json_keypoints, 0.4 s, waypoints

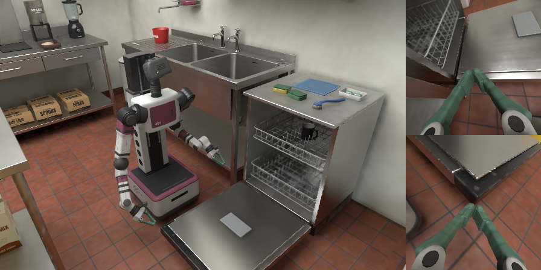R 302 -267 172, 63 48 -61, 60 -80 -1, 0. L 292 329 328, 78 20 -60, 23 -97 -3, 0. Camera 1453 -784 1507, -67 54 -51, 64 77 -2
{"right": {"points": [226.7, -324.4, 245.7, 296.2, -258.7, 172.5, 308.3, -274.7, 172.4]}, "left": {"points": [198.6, 305.5, 399.6, 293.9, 319.5, 327.4, 289.4, 339.0, 327.9]}}

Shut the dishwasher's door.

{"right": {"points": [226.5, -324.4, 146.0, 296.0, -258.7, 72.8, 308.1, -274.7, 72.7]}, "left": {"points": [198.8, 305.7, 299.5, 294.1, 319.4, 227.1, 289.5, 339.0, 227.7]}}
